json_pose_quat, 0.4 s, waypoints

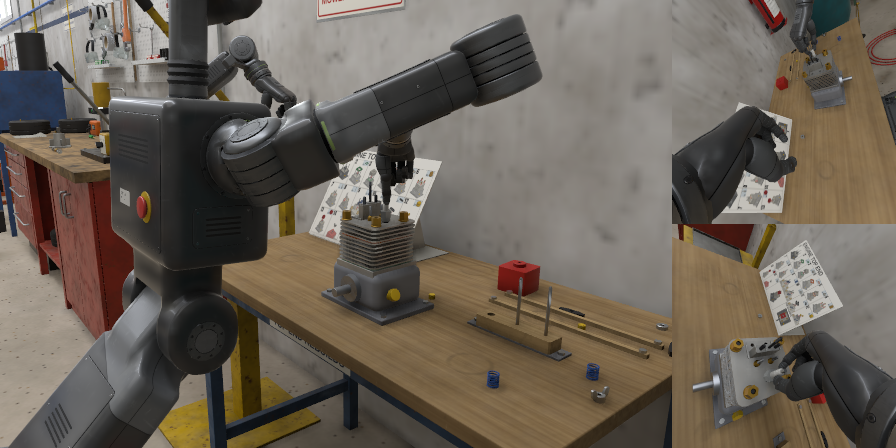R 419 -37 1002, 0 0 -100, 66 75 0, 2, tips 15 35 124, 16 59 125, 6 44 74, -10 40 66, -21 39 59. L 410 365 1113, -1 -1 -100, -50 87 0, 15, tips 15 -26 124, 15 -68 125, 7 -43 74, -10 -40 66, -22 -39 60. Base. Camera -352 -892 1233, 58 78 -24, 80 -60 -1
{"right": {"position": [0.419, -0.037, 1.002], "rotation": [0.001, 0.353, 0.935, -0.001], "gripper": 0.002, "thumb": [0.015, 0.035, 0.124], "index": [0.016, 0.059, 0.125], "middle": [0.006, 0.044, 0.074], "ring": [-0.010, 0.040, 0.066], "little": [-0.021, 0.039, 0.059]}, "left": {"position": [0.410, 0.365, 1.113], "rotation": [0.004, 0.258, -0.966, 0.002], "gripper": 0.015, "thumb": [0.015, -0.026, 0.124], "index": [0.015, -0.068, 0.125], "middle": [0.007, -0.043, 0.074], "ring": [-0.010, -0.040, 0.066], "little": [-0.022, -0.039, 0.060]}, "base": [0.000, 0.000, 0.000]}

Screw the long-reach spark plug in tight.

{"right": {"position": [0.418, -0.037, 1.000], "rotation": [-0.001, 0.595, 0.803, -0.004], "gripper": 0.000, "thumb": [0.017, 0.055, 0.117], "index": [0.020, 0.038, 0.116], "middle": [0.006, 0.044, 0.069], "ring": [-0.010, 0.040, 0.061], "little": [-0.020, 0.040, 0.055]}, "left": {"rotation": [0.003, 0.258, -0.966, 0.001], "gripper": 0.014, "thumb": [0.016, -0.026, 0.124], "middle": [0.006, -0.044, 0.074], "little": [-0.021, -0.039, 0.060]}, "base": [0.000, 0.000, -0.001]}
